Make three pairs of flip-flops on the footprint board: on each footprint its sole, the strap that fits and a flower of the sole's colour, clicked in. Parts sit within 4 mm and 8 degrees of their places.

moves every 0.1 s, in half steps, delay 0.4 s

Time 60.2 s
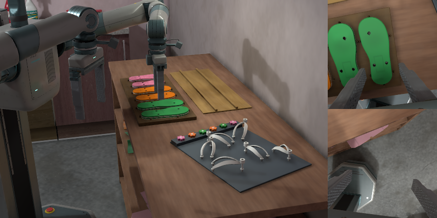C523 R443632562500600499469499405128e380580507 L491665676500600500518500402070e485593761

B539449477
B540446476
B541445476
B540446476
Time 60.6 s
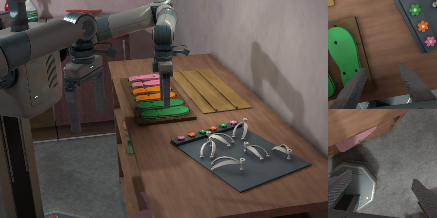C523 R444632539500600500465500406128e379580490 L498665651500600500514500401070e494593739

B538448477
B535452479
B532458481
B527465484
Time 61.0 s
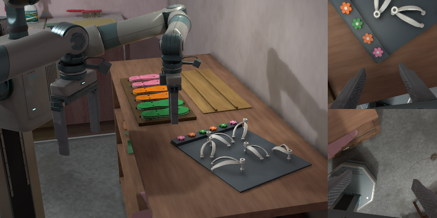C523 R444632506500600500458500409128e375580462 L505665614500600500507500400070e508593703

B521472487
B515481492
B508490496
hold
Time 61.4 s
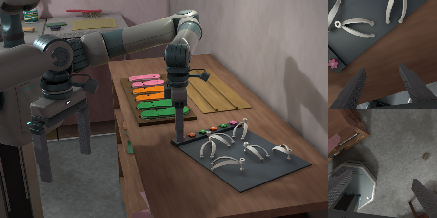C523 R441632477500600500453500412128e370580437 L509665581500600501501501400070e517593669

hold
hold
hold
hold
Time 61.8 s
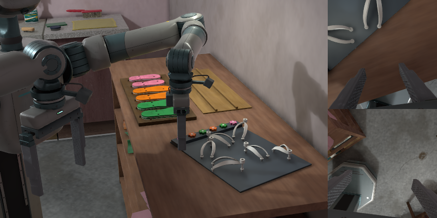C523 R440632467500600500451500413128e368579426 L510665569500600501499501400070e521593654

hold
hold
hold
L519500510500504500489
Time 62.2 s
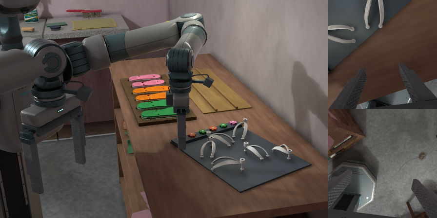C523 R440632468500600500451500413128e367580426 L510665571500600500499500400070e521593654

L543502515500510500500
L575504524500522500500
L597506531499532499500
L613506536499540499500
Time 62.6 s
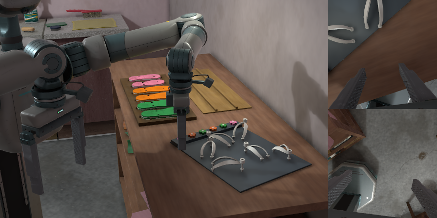C523 R440632467500600500451500413128e368580426 L510665570500600500499500400068e521593654

L618506539499542499500
L622506541500544500500e498516518
L622506541500544497500e498510513
L624506540500544497500
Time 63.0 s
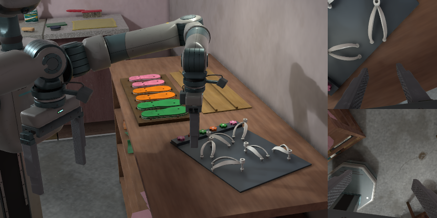C523 R440632467500600500451500413128e368580426 L523666574500600500486500401059e520595658

L622508541500544497500
L621510539501544499500
L614512538500542497500
L600514531500536497500
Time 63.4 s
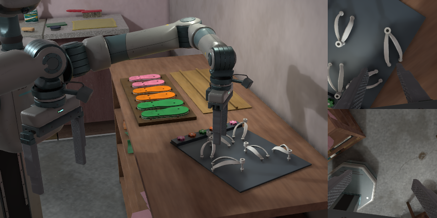C523 R440632468500600500451500413128e368580426 L541667580499600500464499407059e520598663

L582518526500528497500
L557524516
L535526509
L515520505
